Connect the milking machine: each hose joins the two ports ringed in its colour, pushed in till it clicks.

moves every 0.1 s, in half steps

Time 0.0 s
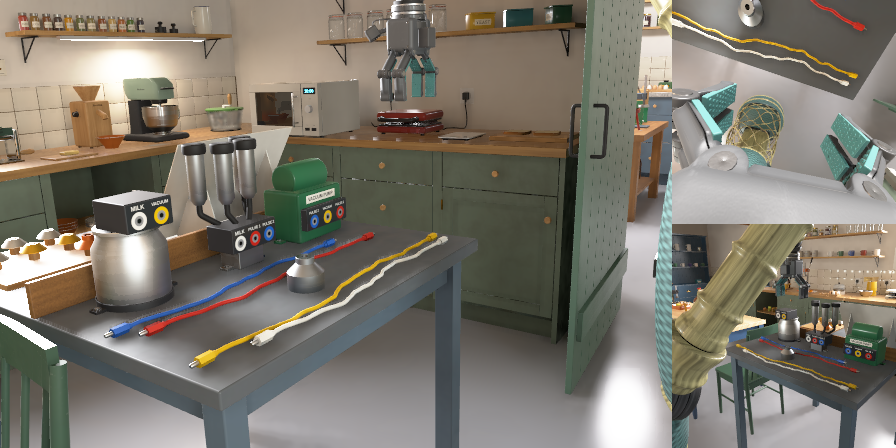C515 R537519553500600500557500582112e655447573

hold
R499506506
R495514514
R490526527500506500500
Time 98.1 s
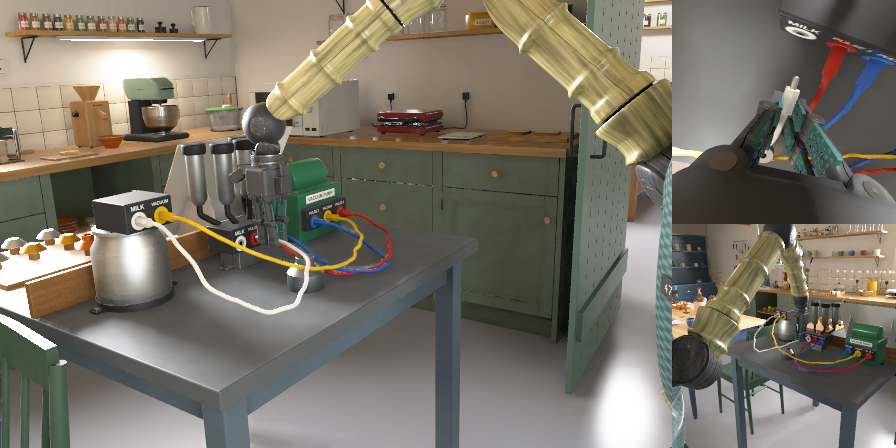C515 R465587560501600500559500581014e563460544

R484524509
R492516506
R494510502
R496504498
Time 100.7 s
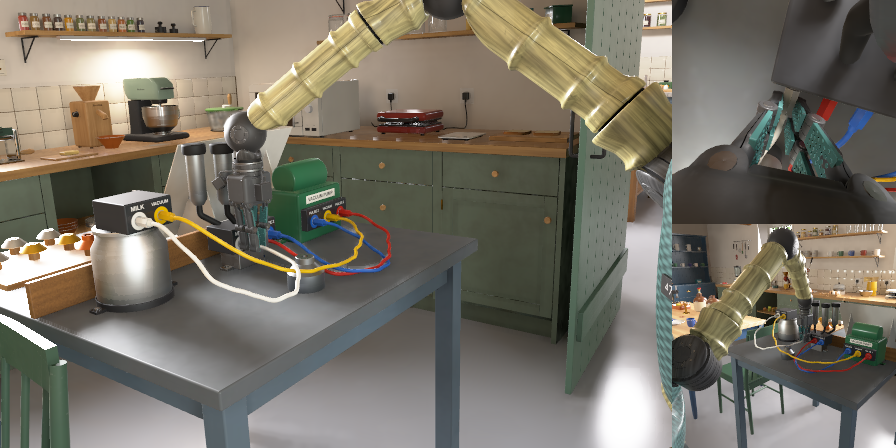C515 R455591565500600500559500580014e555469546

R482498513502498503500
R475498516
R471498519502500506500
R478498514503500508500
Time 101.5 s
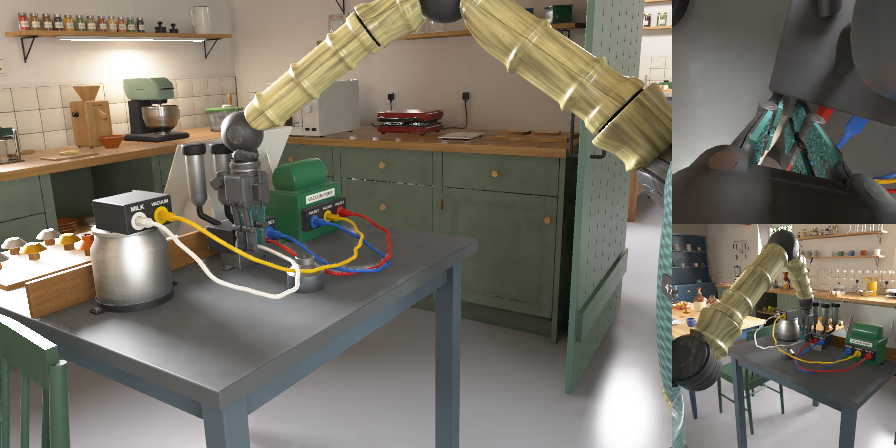C515 R453591566501600500559500581014e554470546

R499498496
hold
R499498496
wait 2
R500498497500500500500
hold
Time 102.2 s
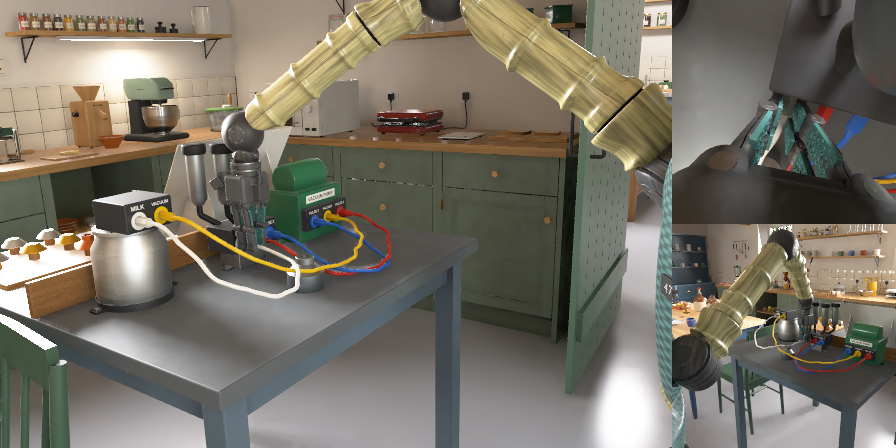C515 R453591566500600500559499580014e554470545

hold
hold
R502498499
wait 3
R500498497500500500518
hold
R499498496
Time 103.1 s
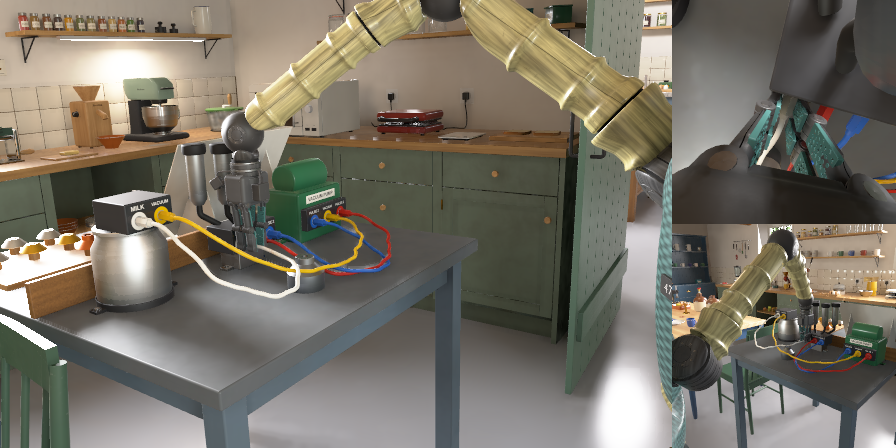C515 R453591566500600500559500580026e554470546

hold
hold
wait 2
R502496499
R505488496
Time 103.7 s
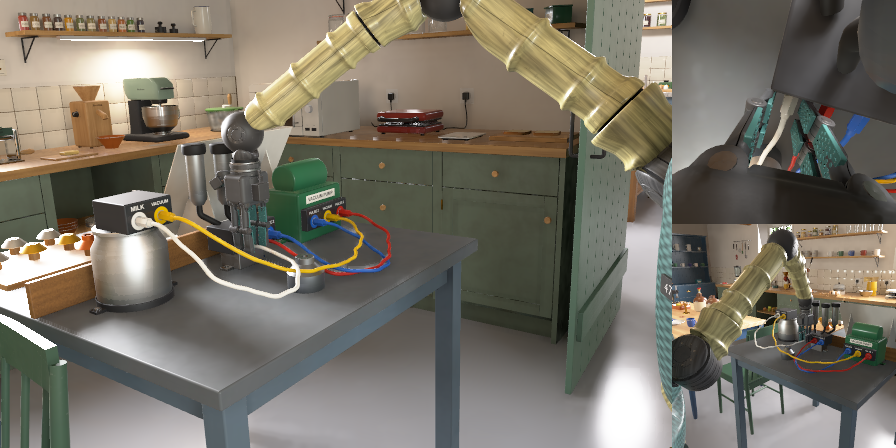C515 R453590566500600500559500580032e554470545

R510476493
R518460487
R528446477
R542434466
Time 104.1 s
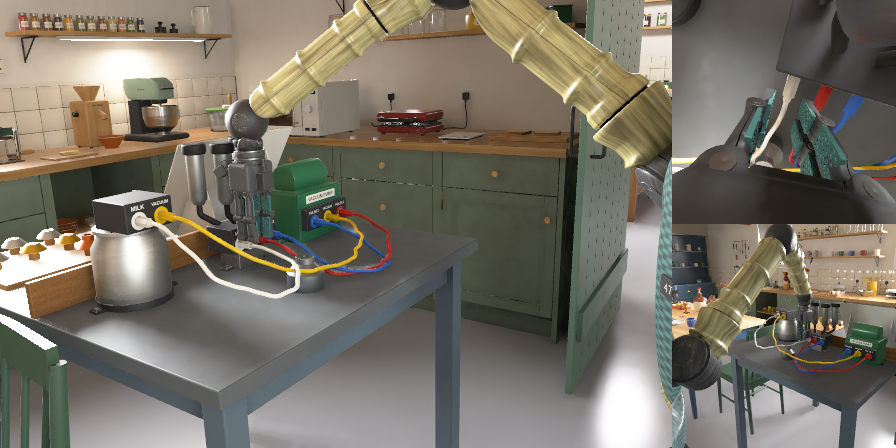C515 R457583563500600500559500580032e559463544

R555426457500498500510
R563430454
R563438454500500500518
R553452461
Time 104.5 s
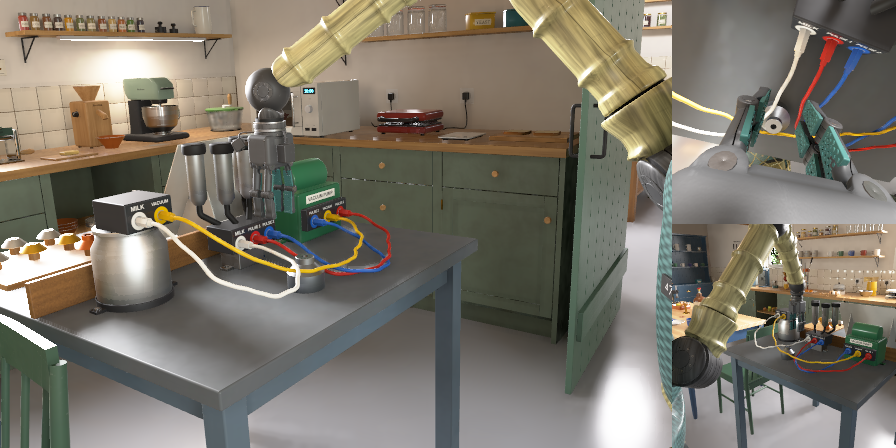C515 R470568554499600500559500581053e573449538

R542464469499500498507e543466491
R529478479e530480497
R518488487
R507494492
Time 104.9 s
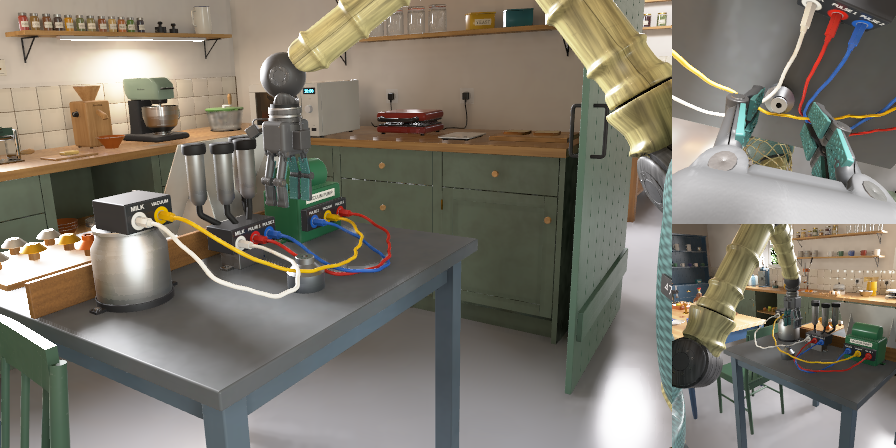C515 R477563549499600500559500581060e580444536

hold
R500500500
hold
hold
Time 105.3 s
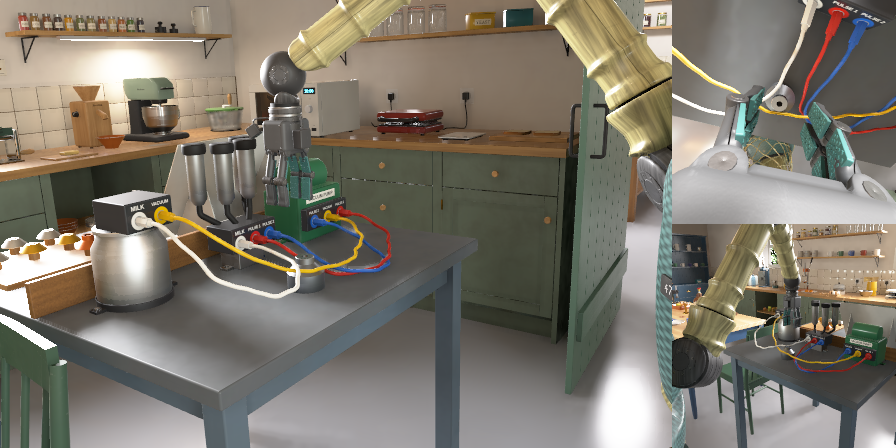C515 R477562549500600500559500581060e580443536

hold
hold
hold
hold
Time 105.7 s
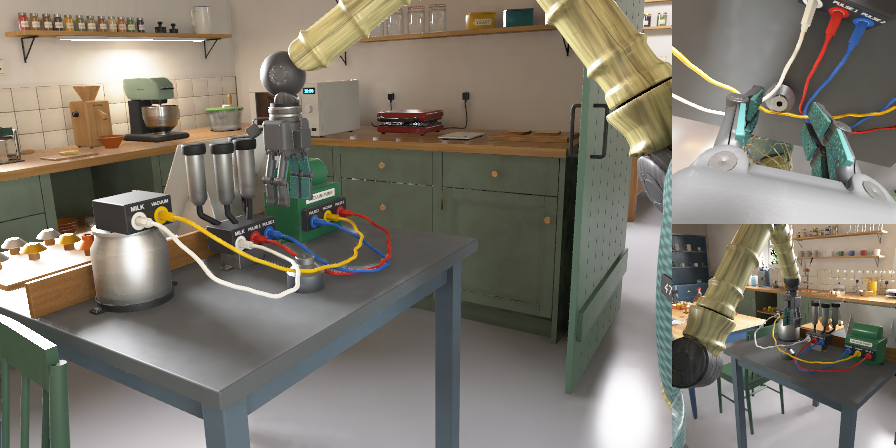C515 R477562549500600500559500581060e580443536

hold
hold
hold
hold
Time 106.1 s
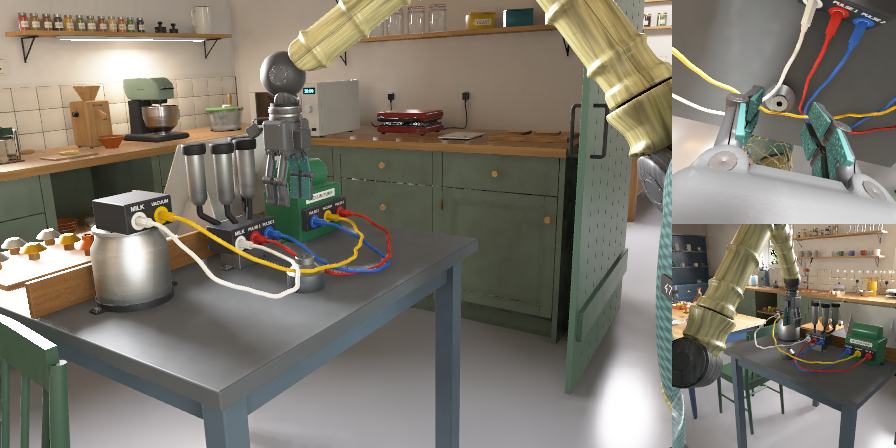C515 R477562549500600500559500581060e580443536

done
